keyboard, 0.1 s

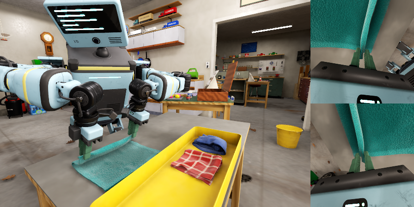R -240 247 455, -22 96 18, 76 29 -58, 14. L -108 247 624, -23 96 17, -76 -29 58, 14. Base. Camera 302, 0 18 98, 100 2 0

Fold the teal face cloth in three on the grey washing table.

R> d2 f6 s2 j1 z7 L> d3 f5 s2 j1 z6
